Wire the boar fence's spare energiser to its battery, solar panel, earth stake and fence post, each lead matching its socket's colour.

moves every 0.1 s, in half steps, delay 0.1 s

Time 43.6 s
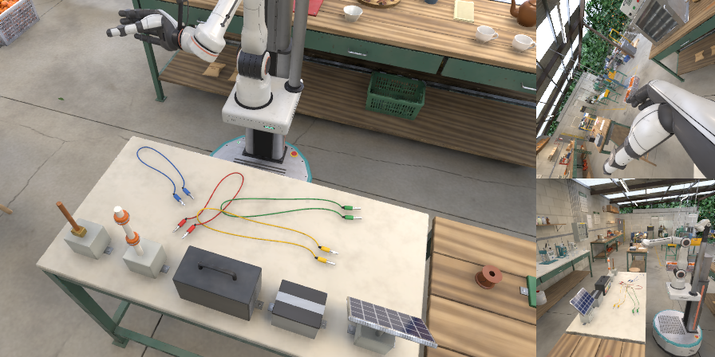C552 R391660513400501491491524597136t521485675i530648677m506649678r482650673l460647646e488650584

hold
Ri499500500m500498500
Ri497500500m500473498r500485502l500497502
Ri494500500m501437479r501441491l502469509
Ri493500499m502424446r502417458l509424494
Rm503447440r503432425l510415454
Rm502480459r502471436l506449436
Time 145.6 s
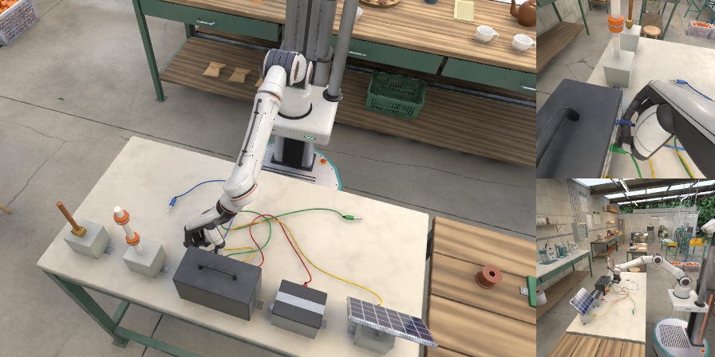C552 R455777383505587451412527539000t522551654i526579657m509564589r485561579l469559572e510685501

hold
R493500495
R493500491
R492500488
R493498486
hold
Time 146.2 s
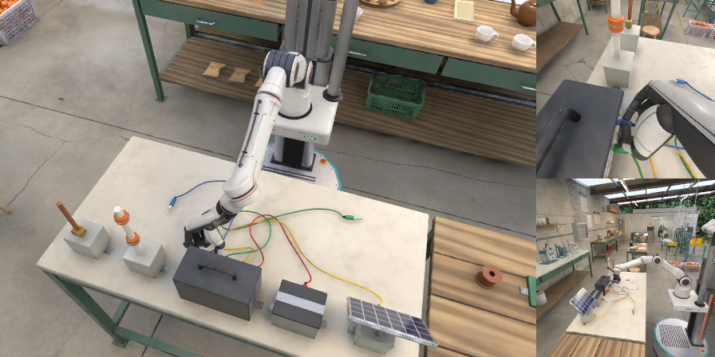C552 R455777382505587451412527540000t521552654i526580657m509564589r485561579l469559572e510686500

R492500488
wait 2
R495498496t504512494i503488493
R497498501t501500500i500499500l500500501
R497498501t500499500i500501500l500500501
R498496504t500498500i499502500l501500500
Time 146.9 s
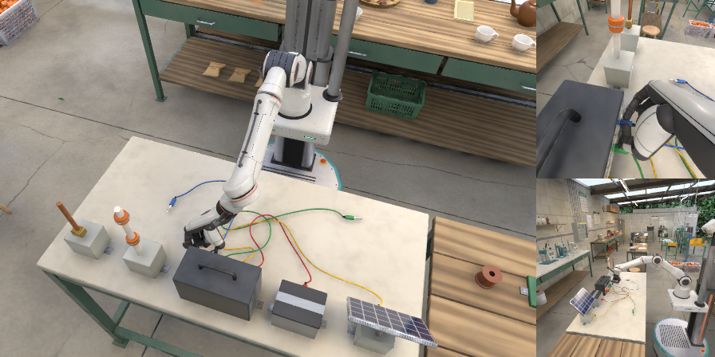C552 R455777382504587451412527540000t521551654i527579657m509564589r485561579l469559572e510686500

R499484517t500498500i499503500l501500500
R496468533499498502500t500498500i499503500
R488462554493490506500t501492500i499509500m500498506r500498505l501498503
R479466565487482510500t503494501m500497510l501497505
R472478571480478511500m500498511r500497509l501498508
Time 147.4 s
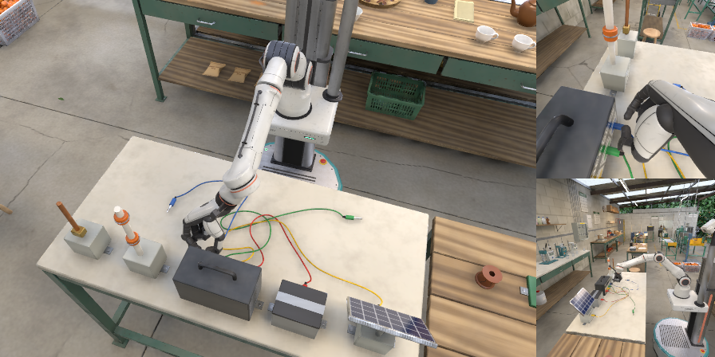C552 R454772388504586449411526536007t521547654i525585657m509564591r485560580l469558573e511678507

R469488567476474509500m500500508r500499506l501499506
R466496568473474506500t501500500m500501506r500500505l501500504
R464498567472474503500r500500503l501500502
R464500569476474500500r500500503l501500503
R459500569476476500500t501500500
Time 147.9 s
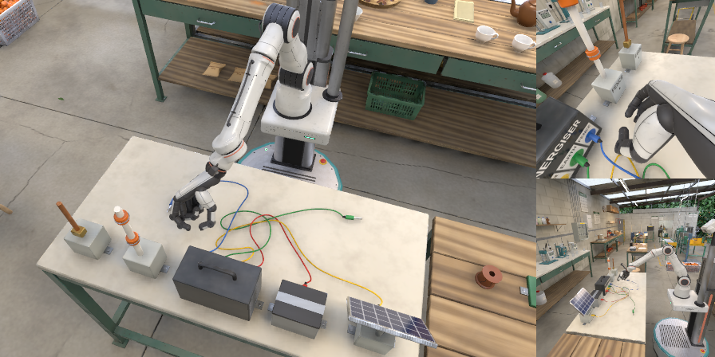C552 R446768405512573433403524509013t524542655i525591657m509562604r486558590l469556582e510662529

R455500574480474502500r500499502
R454502580484468502500l500500501
R452502580491466507500r500499501
R456504577500466511500
R460502568504466515500m500500501
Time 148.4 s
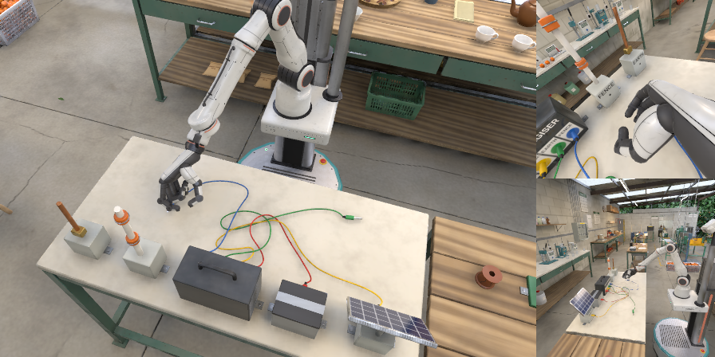C552 R435768425530562428405521478013t524542655i525591657m509562605r486557593l469556585e502659540

R465502561510468517500
R469502552513472521500
R471500546515472522500
R475500544516474522500
R477502542516476522500
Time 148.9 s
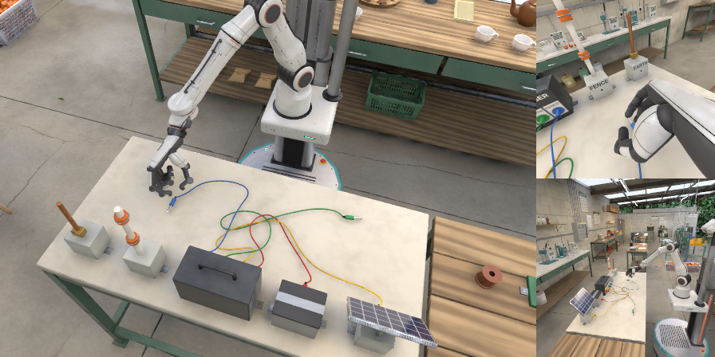C552 R426769441538574445413509452013t525542655i525591657m509562605r486557594l469556585e496660545

R480502537516476522500
R480504535519476521500
R485508530515480520500
R490516522512486514500
R494516513508492508500
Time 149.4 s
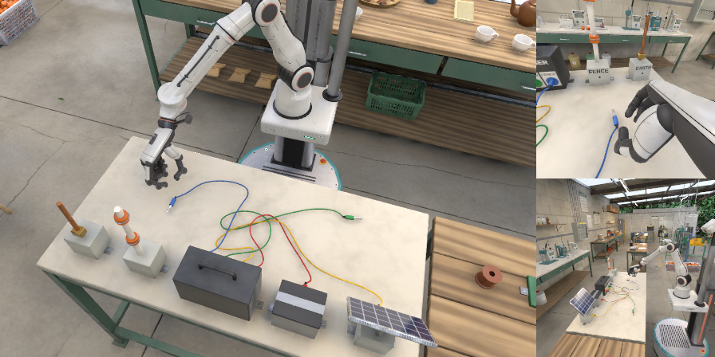C552 R420772452531588465424501435013t525542655i525591657m509562605r486557594l469556585e495660547

R498506506505496504500
hold
hold
hold
hold
hold
